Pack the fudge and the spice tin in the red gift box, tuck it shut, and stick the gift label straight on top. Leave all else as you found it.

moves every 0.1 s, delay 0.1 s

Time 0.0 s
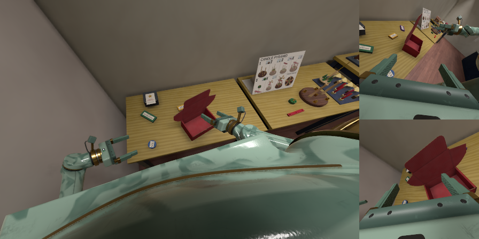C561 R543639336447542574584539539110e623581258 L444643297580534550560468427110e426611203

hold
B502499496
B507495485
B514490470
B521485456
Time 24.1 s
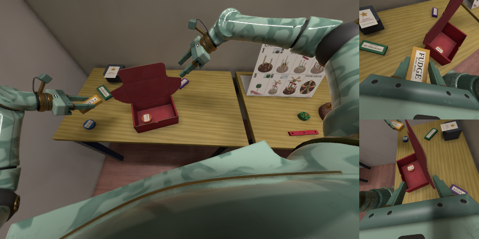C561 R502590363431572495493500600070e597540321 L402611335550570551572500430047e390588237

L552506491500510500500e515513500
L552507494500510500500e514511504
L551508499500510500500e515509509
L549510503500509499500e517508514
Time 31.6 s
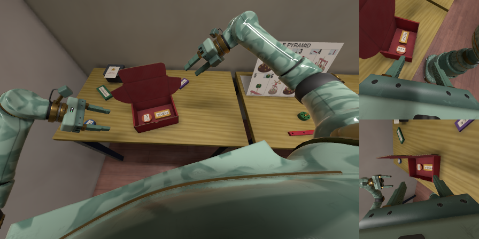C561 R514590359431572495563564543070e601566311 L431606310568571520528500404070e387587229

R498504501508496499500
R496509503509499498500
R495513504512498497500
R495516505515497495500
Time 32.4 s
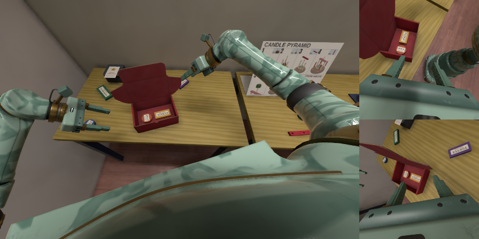C561 R510601363438576518561533573070e599573309 L431606310568571520528500404070e387587229

R493518506518497495500
R494516506517497495500
R495513505515498496500
R496509503510499497500
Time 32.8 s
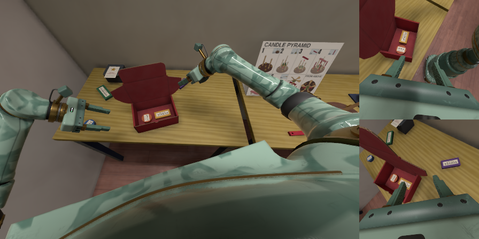C561 R507608366442574535559508581070e597579306 L431606310568571520528500404070e387587229

R498505502506499498500
R500502501
L500500500
hold
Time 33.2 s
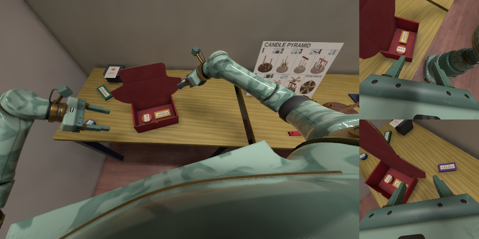C561 R506610367443572540557500582070e596581304 L431606310568571520528500404070e387587229

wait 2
L501497501501500499500
L505493503504502498500
L509487506507504495500e498497502
L514480509511505492500e495494502
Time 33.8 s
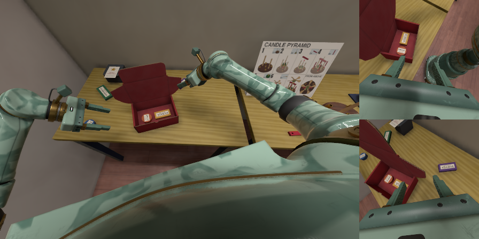C561 R506610367443572540558500582070e596581304 L432604310569569521527502404070e387588229

L517472512515505490500e495494503
L521464513518505487500e495494504
L522456515520504484500e495492504
L521449516522503482500e494491504
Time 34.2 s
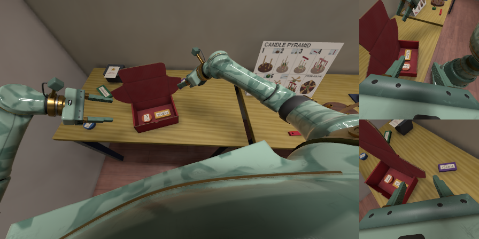C561 R506610367443572540558500582070e596581304 L439593315580553529521519404070e385585231

L517442517522500480500e494491504
L513440517520497479500e494491504
L507439517518494478500e494490504
L500439518516491478500e494490503
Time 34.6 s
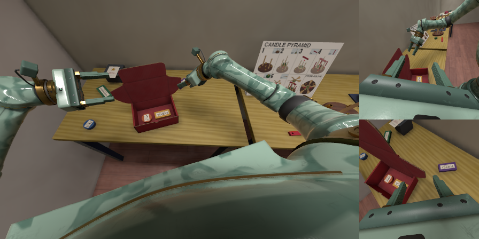C561 R506610367443572540558500582070e596581304 L447569323590518539529542414070e382580233

L493444520513488479500e495491503
L487451520509486480500e495491502
L483459520505486482500e495491502
L481468519502486485500e496492502
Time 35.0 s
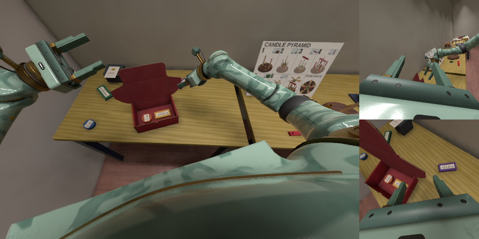C561 R506610367443572540558500582070e596581304 L445544331582482554556544430070e380576235

L481477518500487487500e497493502
L483484516499489490500e497495501
L486489513498490493500e498496501
L490493509498493495500e498497500
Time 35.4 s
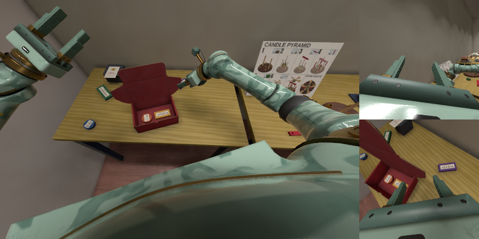C561 R506610367443572540558500582070e596581304 L437534339566467567575533442070e378572236

L494497504499496497500
L497499501
hold
hold
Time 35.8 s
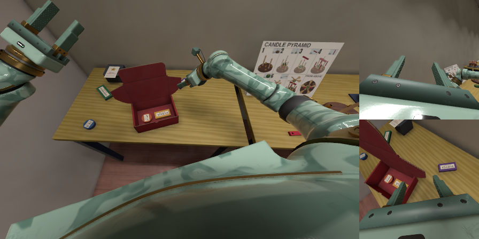C561 R506610367443572540558500582070e596581304 L433532342560465572580528447070e377571236

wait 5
L500499499
L499498501499499499500
L495495504499496498500
L491493507499493497500
L487492510497491496500
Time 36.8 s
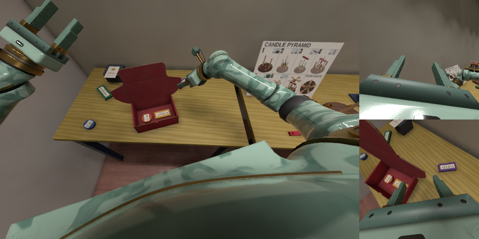C561 R506610367443572540558500582070e596581304 L432531342557465574582526449070e377571236

L484494512495489495500
L482497513492487496500e496490501
L481503514489485497500e496489502
L481513515484484498500e496489503
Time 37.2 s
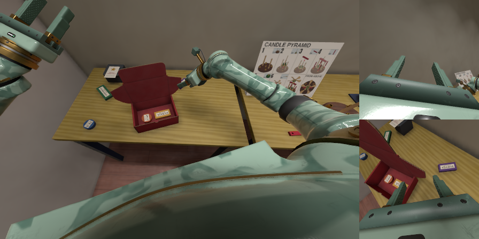C561 R506610367443572540558500582070e596581304 L426528347543466584590518461070e376569237

L483519512481486500500e496490503
L485528508477488502500e496489502
L489538502474491504500e496489501
L493547497472495505500e496489500
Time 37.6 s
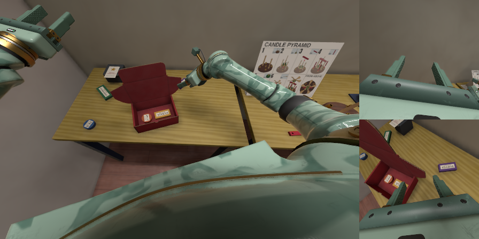C561 R506610367443572540558500582070e596581304 L418537353523492597597509478070e375564237

L496552492471498505500e496489500
L497553486471501504500e496489499
L500549480472503504500e496490499
L502543476474505504500e497491499
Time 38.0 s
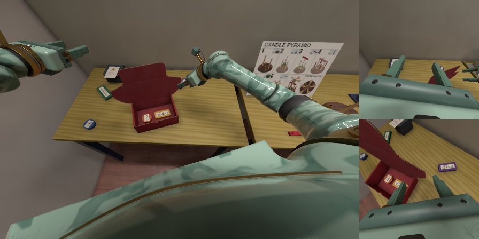C561 R506610367443572540558500582070e596581304 L416558350518534592597507478070e373560237

R500499500 L503536475478506503500e497492498
L504528476481507503500e498493500
L504522479485506502500
L503515484489505501500
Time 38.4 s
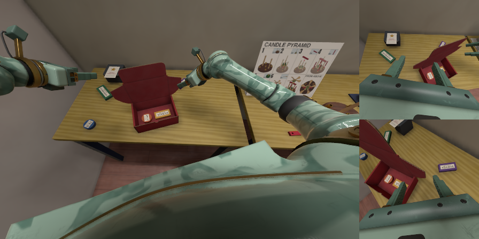C561 R506610367443572540558500582070e596581304 L417575340523564574595503468070e372556236

L502508490493503501500
L501503495
hold
hold
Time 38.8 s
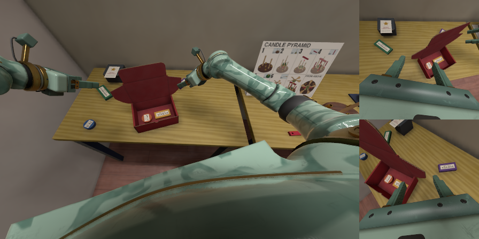C561 R506610367443572540558500582070e596581304 L418579335525572565593500464070e371555236

L500504501
L501511503
L503521506
L503531508
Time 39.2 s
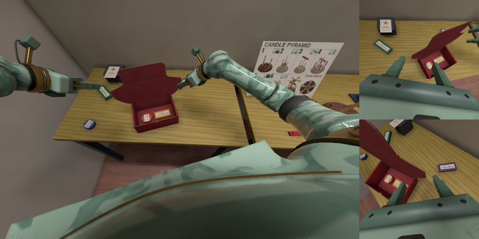C561 R506610367443572540558500582070e596581304 L418582336525572565593500464070e372556236

L504540510500500499500
L505544511
L505542511500500500500
L504536509
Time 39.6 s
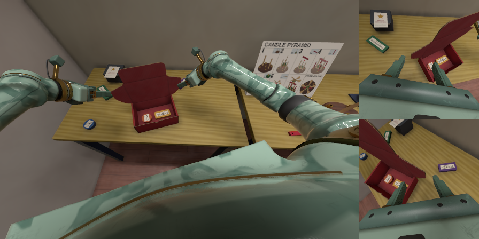C561 R506610367443572540558500582070e596581304 L420598340526572565593499464070e375564239

L502525506500500500500
L501515503
L501506501
hold
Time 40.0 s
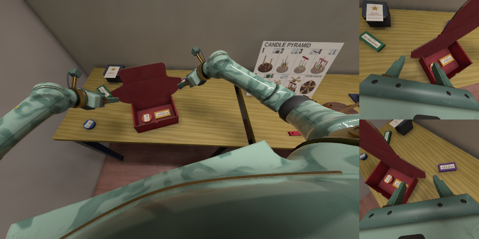C561 R506610367443572540558500582070e596581304 L421610343526572564593499463070e379570241

hold
hold
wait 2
R497502501 L500503504
R493506503 L500507509
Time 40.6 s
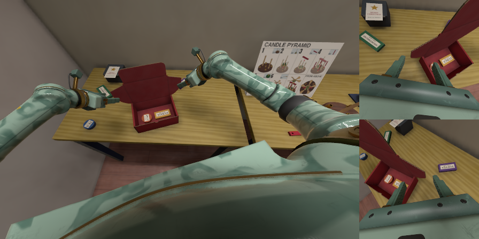C561 R506610367443572540558500582070e596581304 L421611344526572564593499464070e379570241

R489511506 L502512513
R487514508 L504515516
R487515509 L505516516
R487515509 L505516515
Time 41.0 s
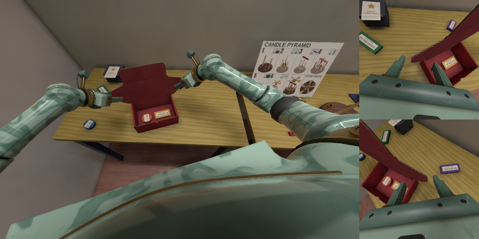C561 R501616370443572540557500582070e591584305 L422617350526572564593499463070e382573245

R489515508 L505515513
R490512506500500500489 L505512510500500500488
R494508504 L503507507
R497504502501501500484 L502504504501500500486
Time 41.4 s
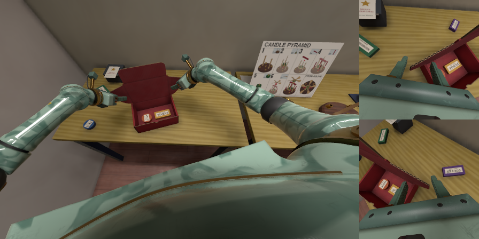C561 R496622373443572540557500582059e585586307 L424623355526572564593499463058e387576250

R499501499501502500500 L501501500501498500500
R501500497500503500500 L500500497500496500500
R503499496500506501500 L500499495500494500500
R505500494500509501492 L500499493500492500492
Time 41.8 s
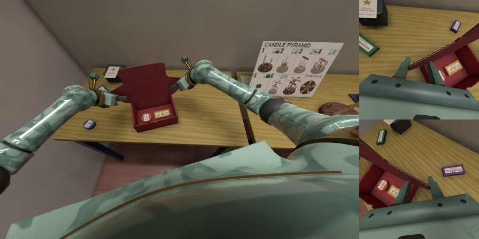C561 R496622373445572542560500580045e584587306 L424624355523572565594499467045e388577251

R504500492500510500500 L501500491500490500500
R502500490500511500494 L504500490501489500494
R501500489500512500500 L505499490501488500500
R499500488500513500494 L507499491500487500494
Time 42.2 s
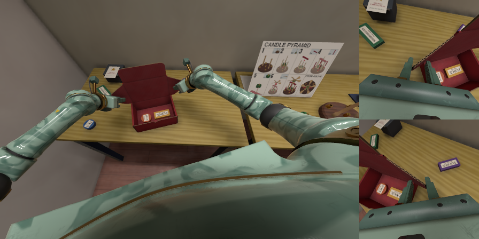C561 R498622370451572550571500571031e585590303 L424624352514572568598500480031e388580247

R498499488501513501500 L509499491500487499500
R497499488501513501496 L509499492501487499496
R496500488500513500500e483516487 L510498493501487500500
R495500489500513500496 L511499493501487500496
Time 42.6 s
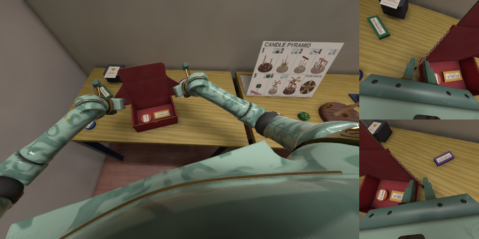C561 R497622365463571560585500553022e581595298 L427624347499571570600500502022e391585245

R494500489501513500500 L512499495501487500500
R493500490501513500496 L512499496501487500496
R492500490500513500500 L512498497500487500500
R491500491500513500500 L512498498500487500500e526516507
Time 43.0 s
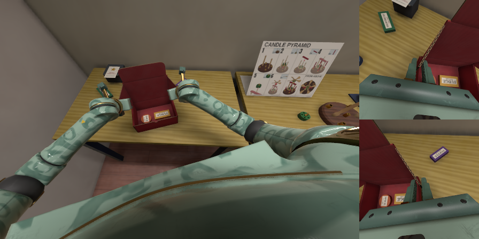C561 R495622361475570567593500536014e573601293 L432623345485570569598499522014e398591247

R490500492501513500500 L513499499501487501500
R489501493501511500500 L513499500501489501500
R489501494500506500500 L512499501500494500500
R490500496500502500486 L510499502500498500486
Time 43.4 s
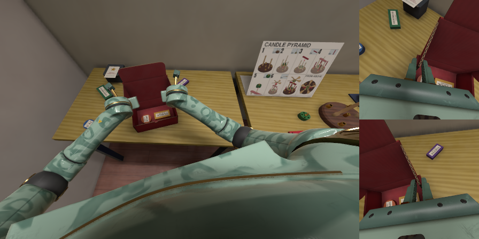C561 R491622358486569571598500519014e562605289 L437623345473570567593500538014e409597250

R494500497501500500500 L507500501501500500500
R498501497503500500500 L504501499503500501500
R502503496506500502500 L502503496507500502500
R503505494510500503500 L502505493511500502500
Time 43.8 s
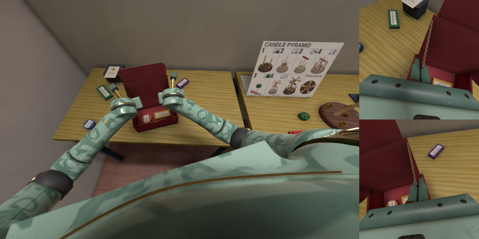C561 R489622356486567573598500518002e559606287 L439624345472567568592500538002e412598250

R503507493514500503500 L502507492514500503500
R503509492516501504500 L502509491517500504500
R504510492517500504500 L502511491517500505500
R504511493517499504500 L501511491517501505500
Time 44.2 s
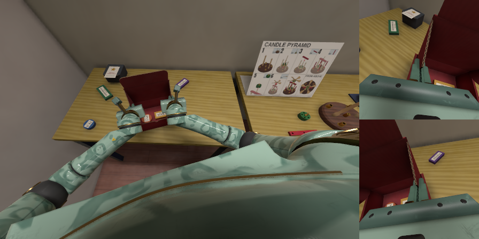C561 R490626353482548586598503519002e567607284 L440627342469549581593497537002e410600243

R505511495518498503500 L500512492517502506500
R504510496517497502500 L499512493516503506500
R504509497515497502500 L498511494514503505500
R504508497513497501500 L498510495511503505500
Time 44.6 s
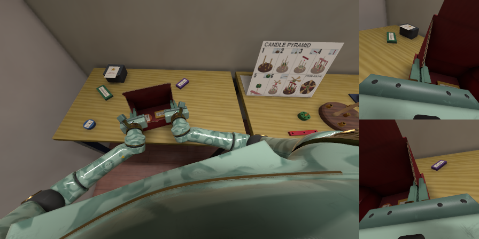C561 R491631350475523594597502525002e574607281 L441631339469523592595498532002e409602237

R503506498510498501500 L498508496508502504500
R502504499507499500500 L499506497505501503500
L499504499502501501500
hold
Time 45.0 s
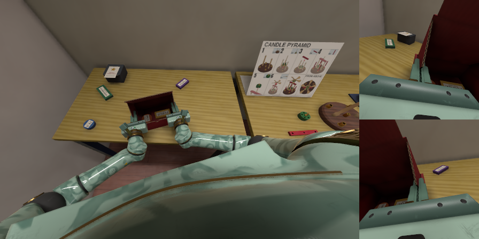C561 R492633349471510595596500530002e576607281 L440634338472510595596500528002e409603235

hold
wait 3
R501500502
hold
hold
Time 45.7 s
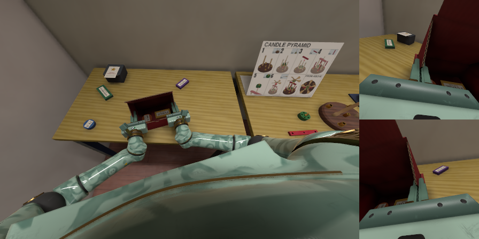C561 R492633350471510595596500530002e576607281 L440634338472510596596501528002e409603235

hold
L499502499499500499522
hold
L499500500500499499500
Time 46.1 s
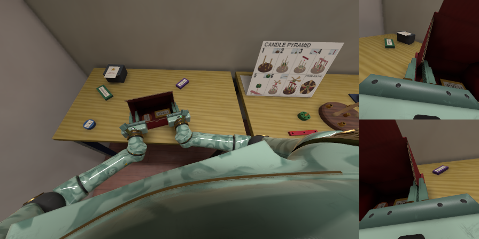C561 R492633350471511595596499529002e576607281 L440635337472511596596501528024e409603235

R499499499
L500498497500500500500
L502498492500502500500
L505498483500504500500
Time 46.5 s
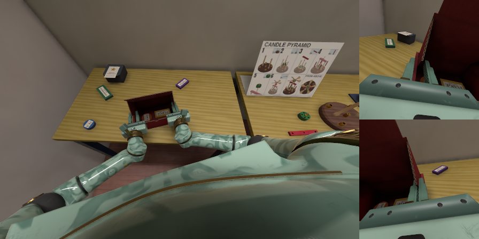C561 R492633350472511595596499529002e575607281 L440634337472511595596500528024e409603235

L508496473500506500500
L508495465500508500500
L506494462500511500500e473486478
L496493467500513499500e466478482
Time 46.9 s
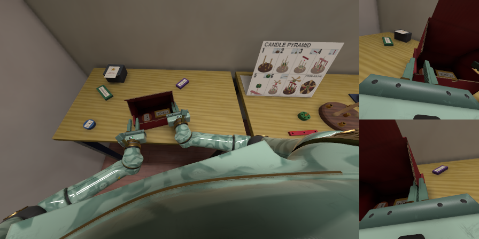C561 R492633350472511595596499529002e575607281 L444633324483511598598500518024e403601227

L481493477500513498500e461470484
L475496488498509495500
L479502498495501490500
L484507504493494487500
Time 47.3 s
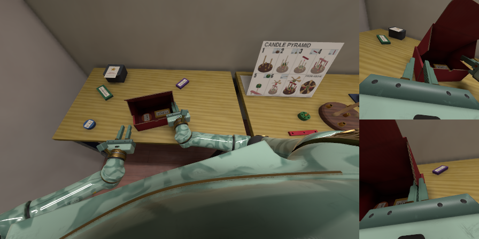C561 R492633350472511595596499529002e576607281 L436631316498514599600494503024e389590220

L486509506492492486500
L487509506492492485500
L487508506492491485500
L487505506491491486500
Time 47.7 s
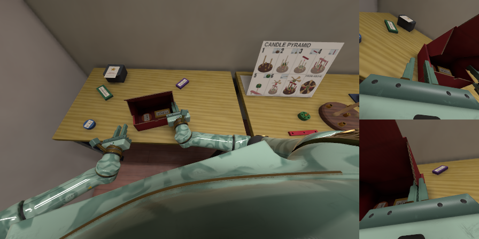C561 R492633350472511595596499529002e575607281 L430635318491527596595474516024e387589219

L487500508491492486500
L486494509492492486500
L486489510493492486500
L485484512493492486540
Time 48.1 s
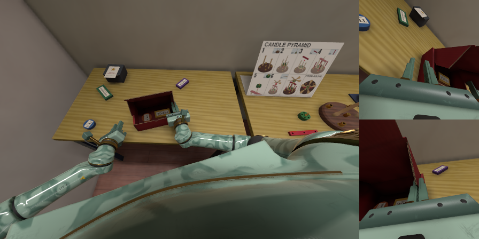C561 R492633350472511595596499529002e575607281 L424634322487541591584456531024e386587221

L485478513493492486540
L485472514494491487540
L485466515494492487535
L485462516494492487500
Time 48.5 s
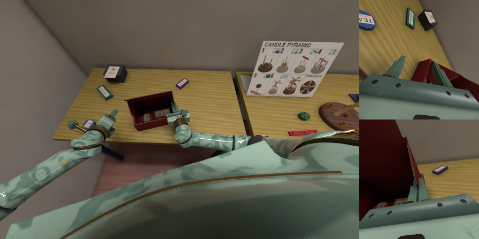C561 R492633350472511595596499529002e575607281 L417624328486552584569444546085e382582224

L484459518494492487500e489476517
L487459518494492487500
L492460517494492486500
L500465516494492486500
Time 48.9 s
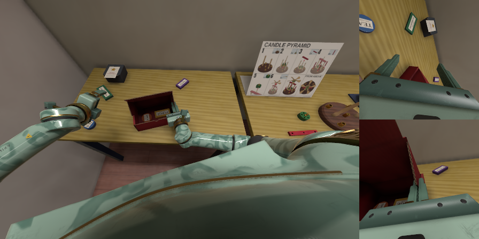C561 R492634350472511595596499529002e575607281 L411606336487561578550436558098e377573231

L507469516494492486500
L515475515493492487500
L522479513493492486500
L529484512493491486500
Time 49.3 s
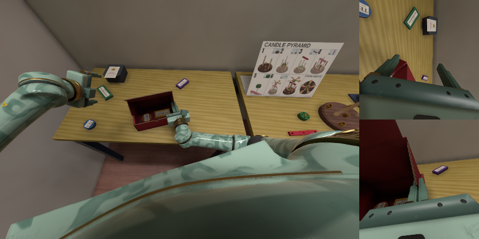C561 R492633350472511595596499529002e575607281 L414594342492569572531434568098e379569243

L537488512493491486500
L544492511493492485500
L549496510492492485500
L551497510492491485500
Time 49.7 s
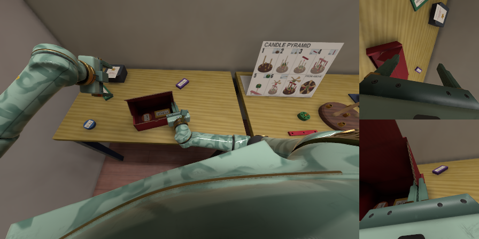C561 R492634350472511595596499529002e575607281 L432589347501578562504438578098e387568258

L552497510493491485500
L549498509493492486500
L543498508494493487500
L534497506496495490500
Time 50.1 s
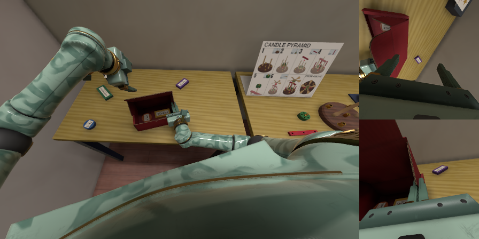C561 R492634350472511595596499529002e575607281 L454588352511584553481449584098e399567272

L522498503497497494500
L512499501498498496500
hold
hold
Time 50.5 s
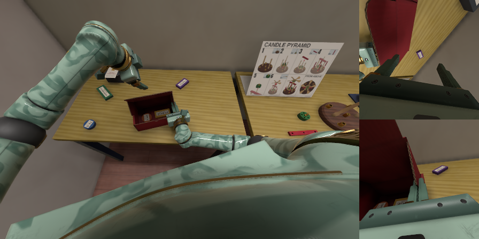C561 R492634350472511595596499529002e575607281 L463587353516585551472455585098e406567277

hold
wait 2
L504508495499503500500
L507517489496505499500
L507519486492503497500
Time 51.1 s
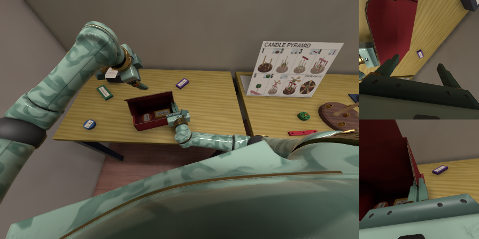C561 R492634350472511595596499529002e575607281 L463589353517585550474455585098e406568276

L505517485488501497500
L504519485486500497500
L503523487485500496500
L502527490484500496500
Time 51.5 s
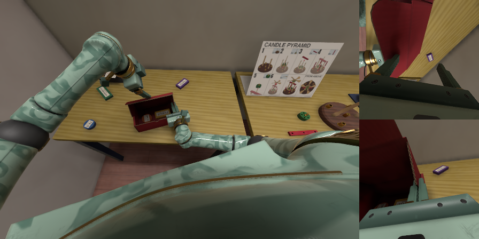C561 R492633350471510595596500529002e575607281 L466597347523591535474470592098e407569276

L501530492484500496500
L500530496485500496500
L500529499487501497500
L498527502488501498500
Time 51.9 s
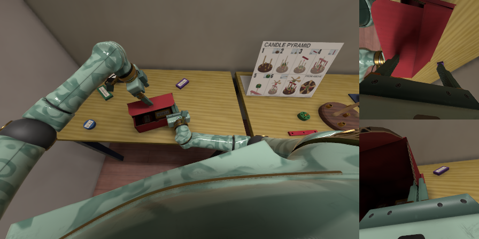C561 R492633349470509595595500530002e575607281 L467608344530595513473495596098e411571277

L498525503489501498500
L497520504492500499500
L497516505494500499500
L498513504495500499500
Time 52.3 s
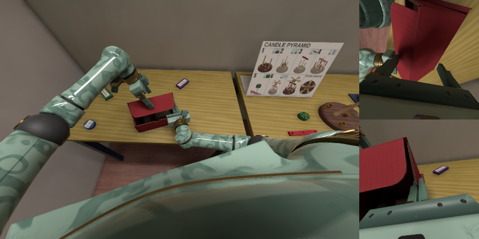C561 R492634350471510595596500529002e575607281 L466618345534594497474513596098e418571281

L499511502497500500490
L499508502502500501500
L499506503506500502488
L499504504507500502500
